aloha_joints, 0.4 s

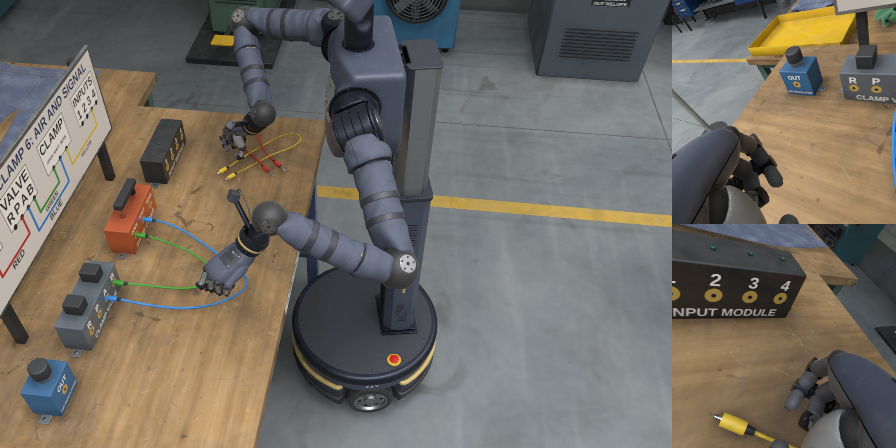R joints 80 35 -123 127 -148 97 -17, 417 -169 47, 20 14 -97, 60 -80 0, 14, tips 17 26 106, 17 68 108, 6 43 75, -10 41 66, -21 39 60. L joints -24 54 44 127 53 -84 46, 402 480 217, 15 -20 -97, -82 -58 -1, 14, tips 17 -26 106, 17 -68 108, 6 -44 74, -10 -40 66, -22 -39 59. Torso joints 787. Base. Camera 218 1435 1366, -5 -70 -72, -100 8 0
[-0.424, 0.939, 0.774, 2.211, 0.920, -1.463, 0.808, 0.15, 0.017, -0.026, 0.106, 0.017, -0.068, 0.108, 0.006, -0.044, 0.074, -0.010, -0.040, 0.066, -0.022, -0.039, 0.059, 1.392, 0.609, -2.139, 2.221, -2.586, 1.686, -0.289, 0.15, 0.017, 0.026, 0.106, 0.017, 0.068, 0.108, 0.006, 0.043, 0.075, -0.010, 0.041, 0.066, -0.021, 0.039, 0.060, 0.787, 0.000, 0.000, 0.000]

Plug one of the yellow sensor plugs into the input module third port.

[-0.424, 0.943, 0.770, 2.214, 0.916, -1.465, 0.810, 0.15, 0.017, -0.026, 0.106, 0.017, -0.068, 0.108, 0.006, -0.044, 0.074, -0.010, -0.040, 0.066, -0.022, -0.039, 0.059, 1.392, 0.621, -2.132, 2.189, -2.579, 1.611, -0.325, 0.11, 0.017, 0.028, 0.106, 0.017, 0.066, 0.107, 0.006, 0.043, 0.074, -0.010, 0.041, 0.066, -0.021, 0.039, 0.059, 0.787, 0.000, 0.000, 0.000]
